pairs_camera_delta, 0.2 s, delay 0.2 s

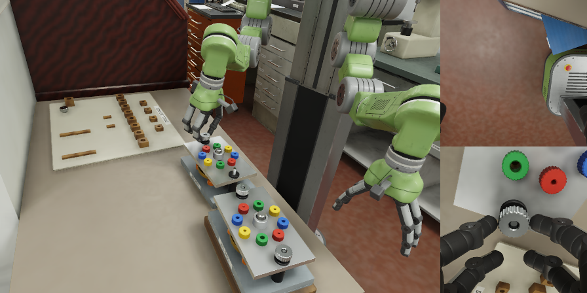R -56 -44 852, -22 75 62, -61 39 -69, 28, tips 18 -22 147, 18 23 147, -18 17 145, -18 -18 146. L 319 157 630, -7 84 54, -64 -45 63, 126, tips 18 74 147, 18 -74 147, -18 -74 147, -18 74 147. Base. Camera 520, 7 -84 -53

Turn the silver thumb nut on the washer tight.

R: position x=-2 y=+7 z=-14 rotation rx=+3.8 ry=-47.5 rz=-30.6 grip=+4 thumb thumb_x=+0 thumb_y=-1 thumb_z=+0 index index_x=+0 index_y=+2 index_z=+0 middle middle_x=+0 middle_y=+6 middle_z=+1 ring ring_x=+0 ring_y=-5 ring_z=+0 | L: position x=+0 y=+0 z=+0 | base forward=+0 left=+0 turn_left=+0.0
